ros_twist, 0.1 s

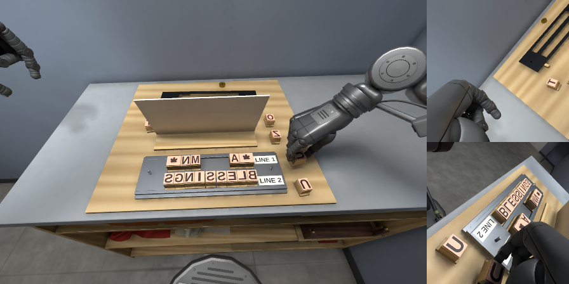R 413 -164 917, 0 0 -100, -32 95 0, 13, tips 15 27 124, 16 67 125, 7 43 66, -10 40 59, -21 40 53. L 389 398 1106, 0 0 -100, -98 18 0, 25, tips 15 -19 124, 15 -75 125, 6 -43 74, -9 -40 65, -21 -39 60. Base. Head 7 42. Camera 147 11 1272, 63 9 -77, 12 -99 -2

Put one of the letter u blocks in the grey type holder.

right_twist: {linear: {x: -0.024, y: 0.025, z: 0.087}, angular: {x: -0.01, y: 0.04, z: -0.46}}
right_gripper: {position: 0.000}
right_thumb: {thumb_x: 0.000, thumb_y: 0.000, thumb_z: 0.000}
right_index: {index_x: 0.000, index_y: 0.000, index_z: 0.000}
right_middle: {middle_x: 0.000, middle_y: 0.000, middle_z: 0.000}
right_ring: {ring_x: 0.000, ring_y: 0.000, ring_z: 0.000}
right_little: {little_x: 0.000, little_y: 0.000, little_z: 0.000}
left_twist: {linear: {x: 0.000, y: 0.000, z: 0.000}, angular: {x: 0.00, y: 0.00, z: 0.00}}
left_gripper: {position: 0.025}
left_thumb: {thumb_x: 0.000, thumb_y: 0.000, thumb_z: 0.000}
left_index: {index_x: 0.000, index_y: 0.000, index_z: 0.000}
left_middle: {middle_x: 0.000, middle_y: 0.000, middle_z: 0.000}
left_ring: {ring_x: 0.000, ring_y: 0.000, ring_z: 0.000}
left_little: {little_x: 0.000, little_y: 0.000, little_z: 0.000}
cmd_vel: {linear: {x: 0.000, y: 0.000}, angular: {z: 0.00}}
head: {pan: 0.00, tilt: 0.00}
